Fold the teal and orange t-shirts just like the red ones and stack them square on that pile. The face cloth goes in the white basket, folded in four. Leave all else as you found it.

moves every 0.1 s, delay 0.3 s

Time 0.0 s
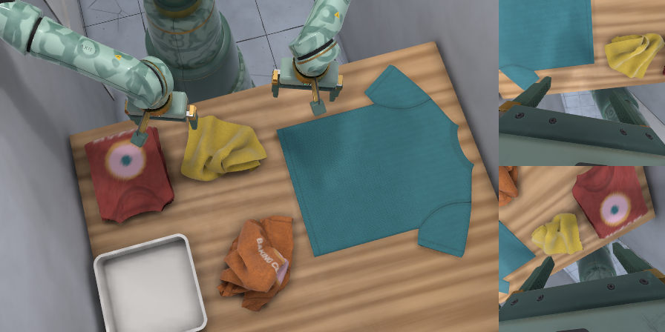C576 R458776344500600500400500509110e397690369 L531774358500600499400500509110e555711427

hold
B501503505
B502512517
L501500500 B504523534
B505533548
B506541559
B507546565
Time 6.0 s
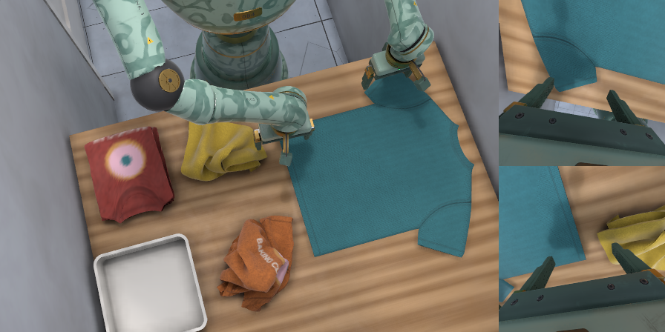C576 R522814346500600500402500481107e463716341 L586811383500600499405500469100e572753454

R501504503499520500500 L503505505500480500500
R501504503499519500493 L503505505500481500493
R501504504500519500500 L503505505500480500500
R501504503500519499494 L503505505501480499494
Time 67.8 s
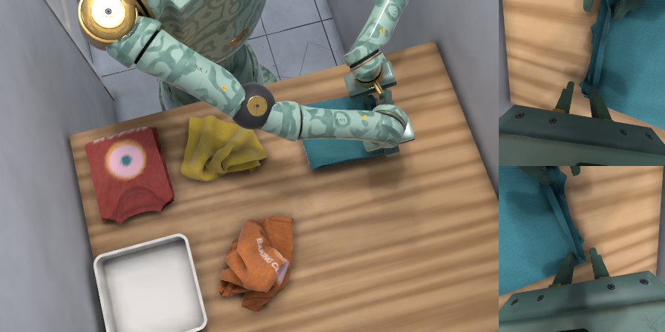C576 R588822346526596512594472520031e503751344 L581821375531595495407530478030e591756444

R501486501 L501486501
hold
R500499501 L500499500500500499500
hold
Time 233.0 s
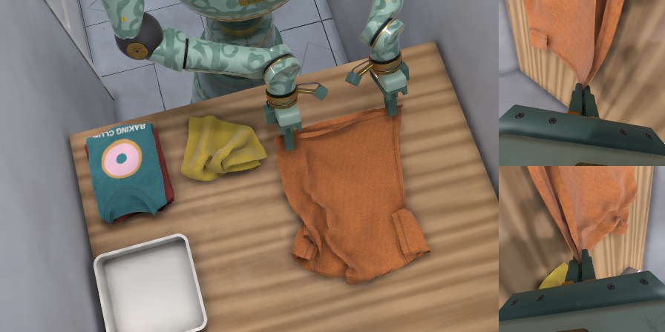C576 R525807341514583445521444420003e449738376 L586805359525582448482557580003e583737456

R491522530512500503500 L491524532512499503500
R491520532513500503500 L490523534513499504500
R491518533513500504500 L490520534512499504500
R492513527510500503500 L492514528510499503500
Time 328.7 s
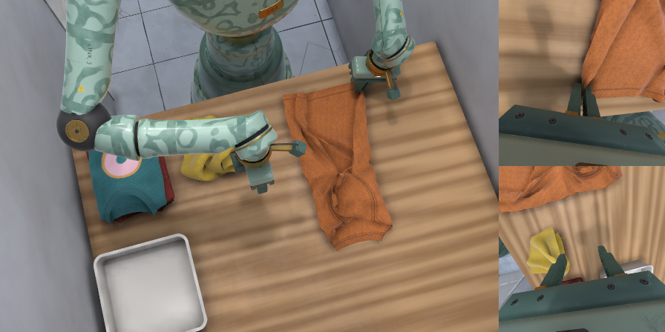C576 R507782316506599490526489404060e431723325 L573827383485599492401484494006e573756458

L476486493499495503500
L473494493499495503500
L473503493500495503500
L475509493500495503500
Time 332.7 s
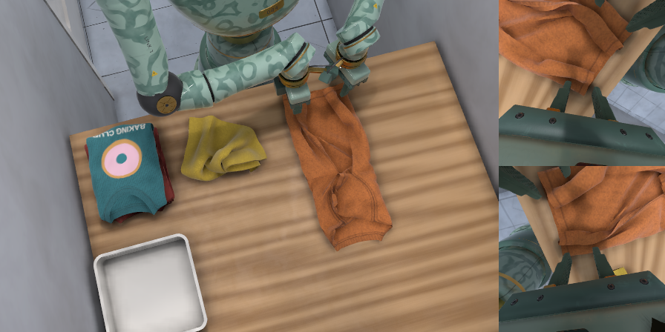C576 R530814370508599490524488404041e459748350 L558816381495599487446508584040e582754457

R499505505 L500503501499511497500
hold
L499501500500502500500
R500500500
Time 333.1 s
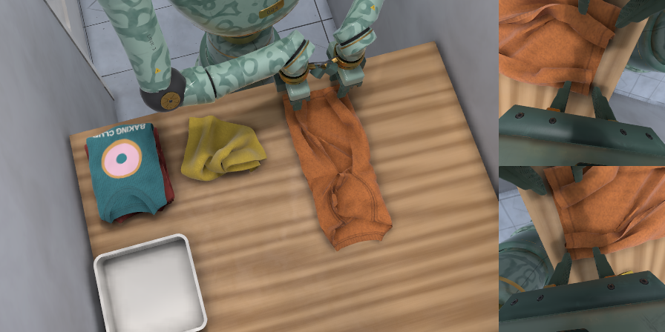C576 R530818374508599490524488404041e460749353 L558819381498599487471512595040e584752455

hold
L500500500
R500504501 L501503500
R500508503 L501507500
R500511504 L501510500
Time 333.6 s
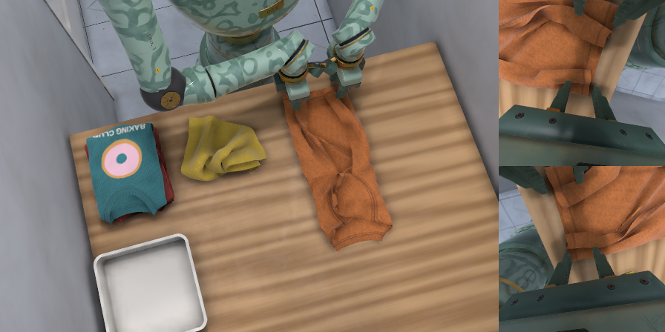C576 R530819375508599490524489404041e460750353 L557819381498599487475512596040e585752455

R500511504499500499500 L502510500
R500510504 L502510500
R499509503 L501509501
R499506502500499500500 L500505501
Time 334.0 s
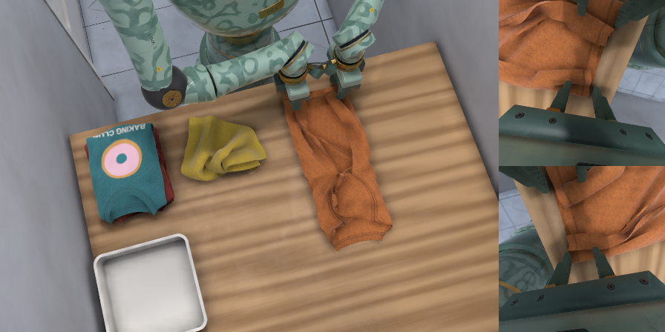C576 R530822376508599490524489404041e460750354 L558822381498599487475512596040e584752455

hold
L500500500
hold
hold
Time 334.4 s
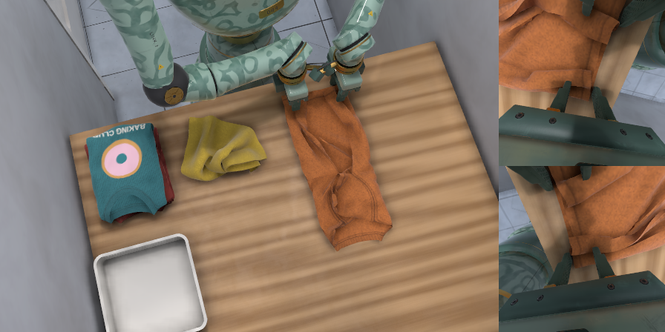C576 R530826377508599489525488404041e461751356 L558825381498599487475512596040e584753454

L500500500
R500501500 L500501500
R500502500
R501502500 L500501500
R500502500 L500501500
R500502500 L500502500
R500503500 L500502500
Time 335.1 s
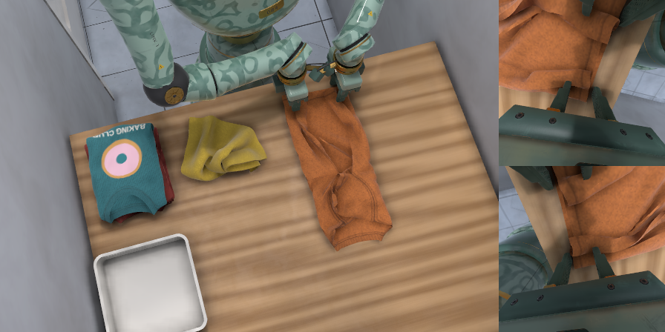C576 R530826377508599489525487404041e461751356 L558826381498599487475512596040e584753454

R500503500 L500502500
R500503500 L500502500
L500502499
R500502500500500500490 L500502499500500500492
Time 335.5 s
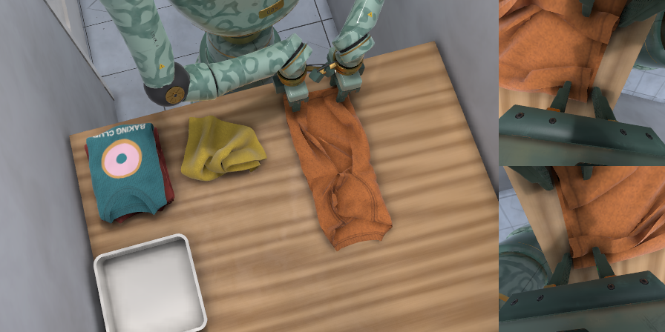C576 R530827377508599489525488404041e461751356 L558826381498599487475512596040e584753454

R500501498500500500490 L500502497
R501501496500500500490 L501501495499500500486
R502501494 L502500494
R502501495500500500490 L502500494500500500490
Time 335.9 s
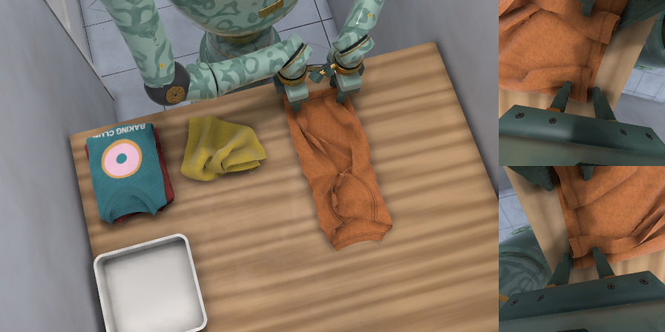C576 R530827377508599489525488404033e461751356 L558827381498599487475512596038e583753454

R501501495500500500490 L501500495500500500490
R500501496500501500495 L501501496500500500494
R501501494 L501501496
R501501494500500500500 L501501495500500500495
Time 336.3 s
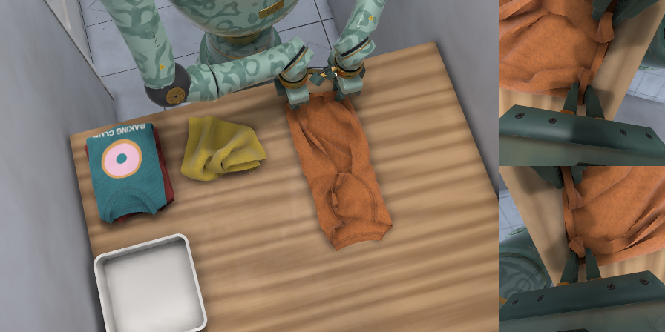C576 R531827375508599489525488404014e462751356 L559827379498599487475512596014e583753452

R501501495 L501500496500500500495
L501501498
R500502498
L501501500
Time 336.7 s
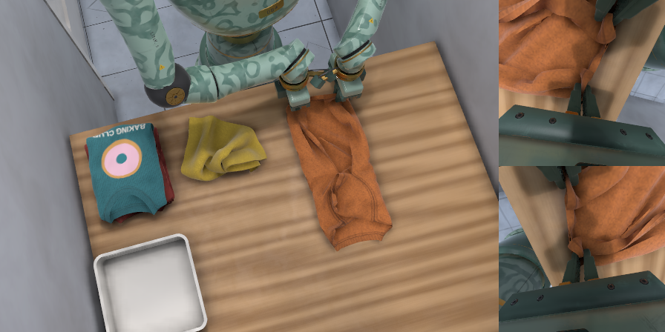C576 R531827373508599489525488404009e462750355 L559827377498599487475512596006e583753450

hold
hold
R500496497 L501496500500500499500
R500490497 L501490500
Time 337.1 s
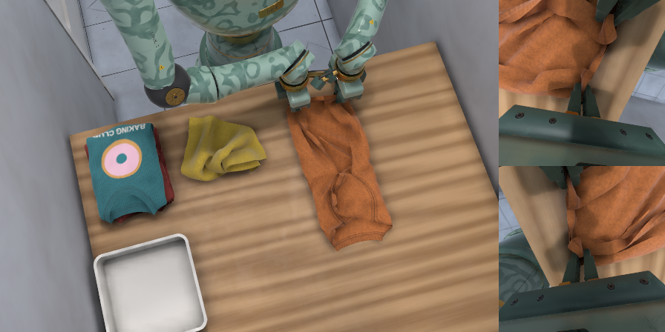C576 R531827373509599490525488404009e462750355 L559827377498599487475512596006e583753450

R500482496 L502483498501500499500
R500476497 L502478498501500499500
R501474496500500500495 L502475497
R501474496 L501475497500500499500
R501474495 L502475495500500498500
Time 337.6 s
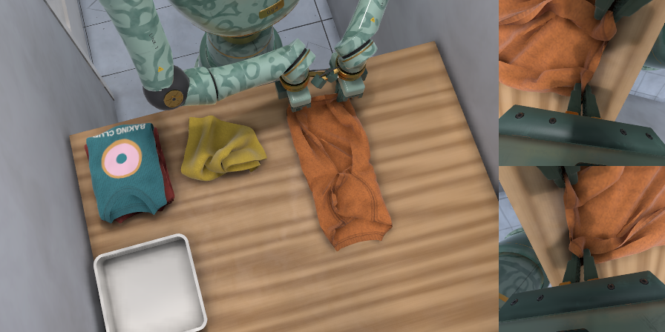C576 R531823372508599489525488404008e461750354 L560823376499599487475512596005e584753450

R502474493499500500500 L502476495
R502475493499500499500 L502477494500500499500
R502475492499500499500 L503476493499500499500
R503475491498501499500 L503476492499500498500
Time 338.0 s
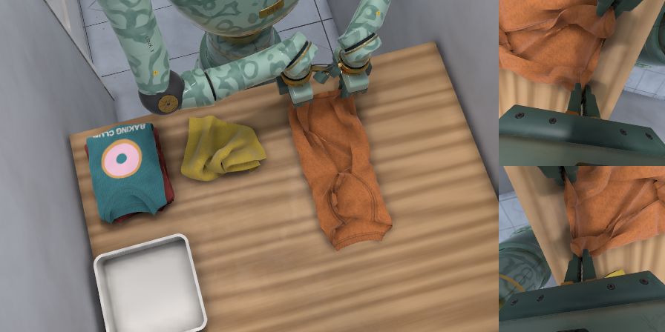C576 R532812370509599489525488404005e459748350 L561813375501599487475513596005e586752450

R503476490 L502477492498500498500
R503475489497500500500 L502477490498499498500
R503477488497500499500 L503478489498499498500
R503481490497500499500 L503482490498500499500
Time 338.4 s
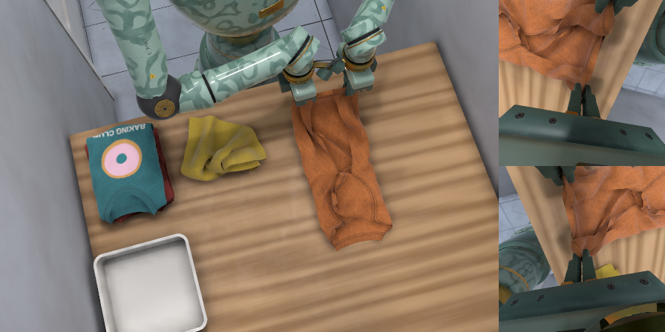C576 R532802367510599488524485404005e459746347 L562803372502599486475515596005e587751448

R502487492 L502487493
R502493496 L501493497499500500500
hold
hold
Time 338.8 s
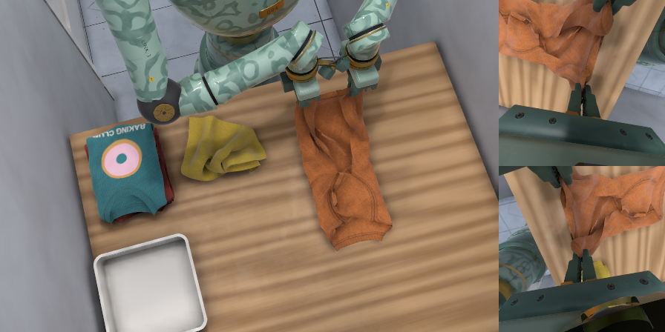C576 R534793362511598484524481405005e460744344 L563794368505598482475518595005e588750444

hold
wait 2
R501496495499500500500 L502497494499500499500
R503492488498500499500 L504493487498500499500
R506489480497500499500 L506489478497500499500
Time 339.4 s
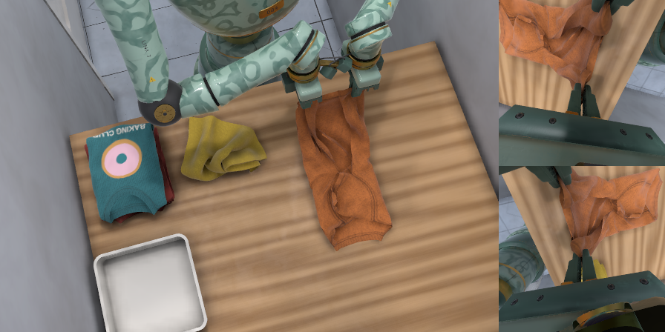C576 R534791361511598483524481405005e461743343 L563792367505598482475519595005e588750443

R508488474496500499500 L507488473496500499500
R509488470495500499500 L508489470496500498500
R509491469495500498500 L509492470496500498500
R509494468495500498500 L509494469495500499500
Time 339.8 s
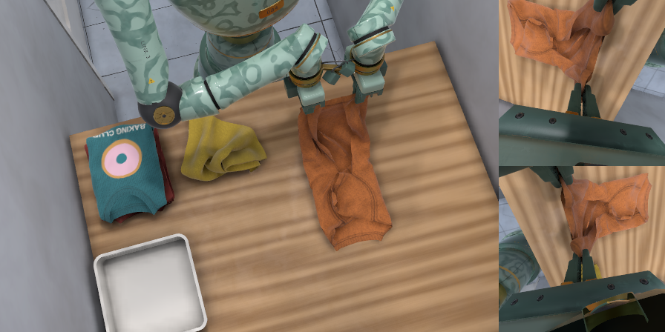C576 R536788355512597480524478405005e461742341 L565789361506598479475522594005e588750440

R508495468496500499500 L509495469495500499500
R509496468496500499500 L509496469495500499500
R509497468496501499500 L509498469496500499500
R509499468496500498500 L508500469496500499500
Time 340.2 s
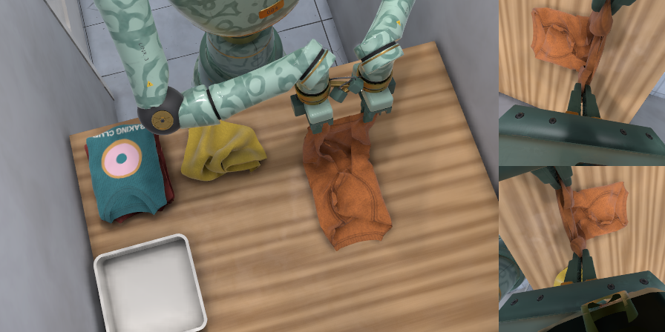C576 R539784342514596474524471407005e462738337 L568786348508596473476528593005e588748431

R508502469496500498500 L508502470496500499500
R508506469496500499500 L508505471496500499500
R508509471497500499500 L508508472496500499500
R507509476497500499500 L507509478
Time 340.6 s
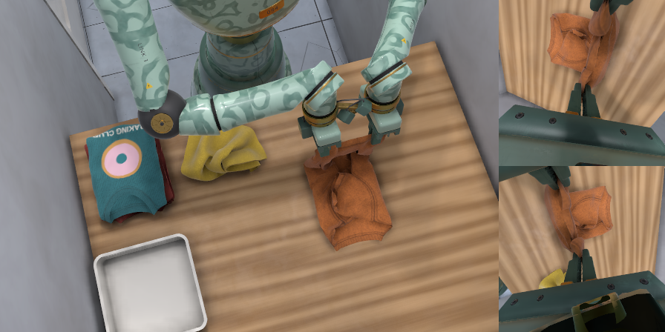C576 R543784329515594469523467409005e463735334 L571786335509594468476533591005e587745422

R505507483 L504507484498500499500
R502503492 L502504492
hold
hold
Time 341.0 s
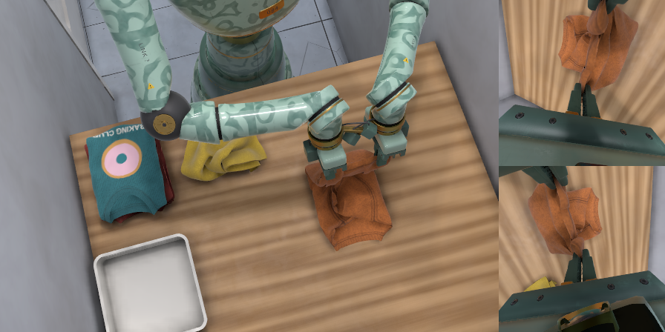C576 R546788317516593466522463410005e464733333 L574789324510593465476536590005e585742415

R500500500
hold
hold
hold
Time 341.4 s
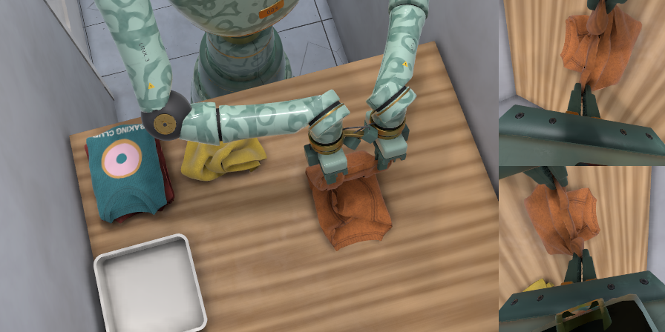C576 R546788316516592465522462410005e465732333 L575790323510593464476537590005e584741413

hold
R499499501 L500499500e498503501
Re499501496 L500498500e499506501
R500499500e500504495 Le501509500
Re500507495 Le503510499
Re500510495 Le503512499
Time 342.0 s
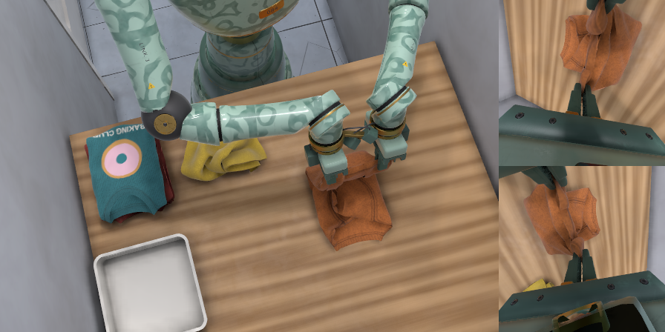C576 R546788316516592465522462410005e465733333 L575790323510593464476537590005e584742413

R500498500e500512495 Le503515498
Re500514494 Le503517497
Re501515493 Le504518496
Re502516493 Le504519496
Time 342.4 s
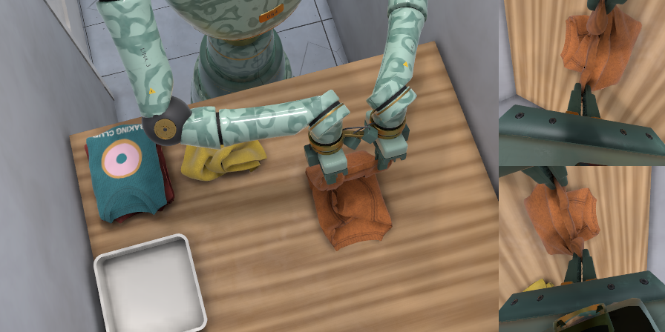C576 R546788316516592465522462410005e465735331 L575790323510593464476537590005e585746413

Re502516493 Le504520495
Re503516492 Le503520494
Re503516492 Le503520493
Re504515492 Le503520493
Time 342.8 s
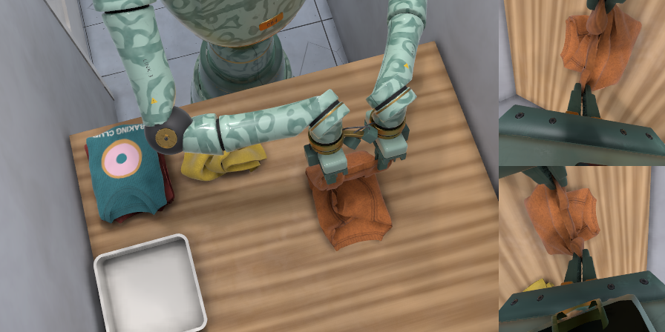C576 R546788316516592465522462410005e465741328 L575790323510593464476537590005e586753412

Re504514492 L500499499e503519493
R500500501e504513492 Le502517493
Re504511493 Le502515493
Re504508494 Le502513494
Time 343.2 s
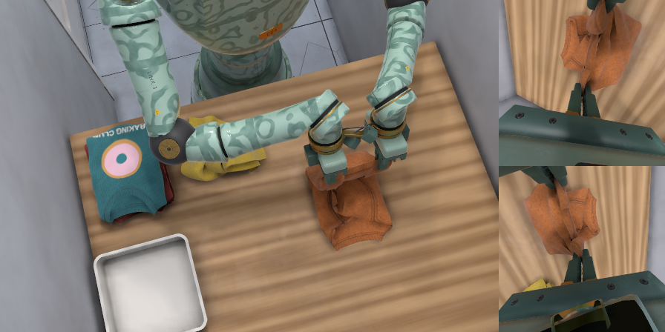C576 R546788316516592465522462410005e466748325 L575790323510593464476537590005e587761409

Re503507494 Le502511496
R500501500 L500501500
Re501504497 Le501506498
hold
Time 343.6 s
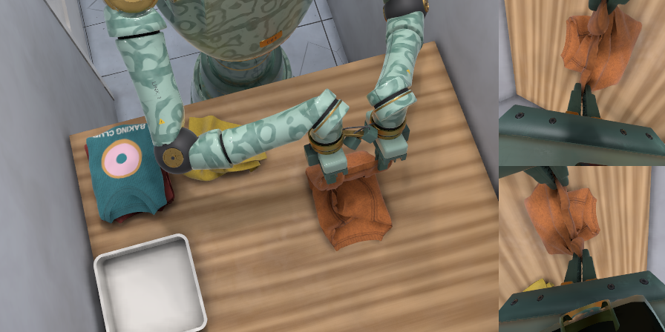C576 R546788316516592465522462410005e468753322 L575790323510593464476537590005e588768406

hold
hold
L499500501
R500500501
